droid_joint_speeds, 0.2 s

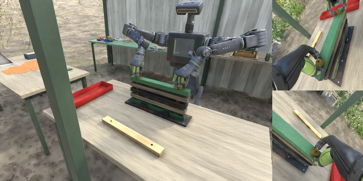R joints 114 43 -115 113 68 -59 69, 511 -149 1012, -1 -1 -100, 99 15 -1, 37, tips 15 21 124, 23 72 125, 6 73 125, -10 40 66, -22 39 59. L joints 116 48 -120 106 94 -40 16, 510 154 1013, 0 0 -100, -76 66 0, 36, tips 15 -21 124, 24 -72 125, 6 -72 125, -10 -41 66, -21 -39 60. Torso joints 426. Base. Camera 1331 424 1399, -72 -52 -45, -59 81 0

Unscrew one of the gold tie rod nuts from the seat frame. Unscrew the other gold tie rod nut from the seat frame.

[-0.01, -0.38, 0.01, 0.02, -0.20, -0.84, 1.51, 0.62, 0.000, 0.000, 0.000, 0.000, 0.000, 0.000, 0.000, 0.000, 0.000, 0.000, 0.000, 0.000, 0.000, 0.000, 0.000, -0.84, 0.11, 1.04, -0.52, 0.96, -0.61, -2.22, 0.62, 0.000, 0.000, 0.000, 0.000, 0.000, 0.000, 0.000, 0.000, 0.000, 0.000, 0.000, 0.000, 0.000, 0.000, 0.000, 0.007, 0.000, 0.000, 0.00]
